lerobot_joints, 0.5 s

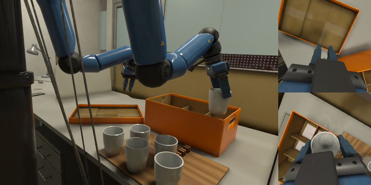R joints 4 11 107 -16 -102 42, 534 -307 254, 23 -29 -93, -78 -63 0, 81. L joints -18 7 102 -22 -110 72, 468 168 198, 7 34 -94, 88 -46 -10, 22. Torso joints 781. Base. Camera -203 -524 387, 73 65 -21, 68 -74 5
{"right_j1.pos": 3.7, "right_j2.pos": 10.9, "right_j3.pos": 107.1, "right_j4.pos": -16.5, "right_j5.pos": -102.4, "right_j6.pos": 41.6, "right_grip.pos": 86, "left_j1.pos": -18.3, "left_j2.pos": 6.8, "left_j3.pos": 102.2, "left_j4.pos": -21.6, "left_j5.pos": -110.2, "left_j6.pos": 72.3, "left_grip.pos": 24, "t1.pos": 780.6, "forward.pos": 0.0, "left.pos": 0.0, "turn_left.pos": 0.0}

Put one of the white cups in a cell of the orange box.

{"right_j1.pos": 2.7, "right_j2.pos": 25.4, "right_j3.pos": 85.7, "right_j4.pos": -11.0, "right_j5.pos": -91.7, "right_j6.pos": 28.1, "right_grip.pos": 76, "left_j1.pos": -8.3, "left_j2.pos": 1.5, "left_j3.pos": 107.5, "left_j4.pos": -29.2, "left_j5.pos": -110.8, "left_j6.pos": 83.7, "left_grip.pos": 24, "t1.pos": 780.7, "forward.pos": -0.1, "left.pos": 0.0, "turn_left.pos": 0.0}
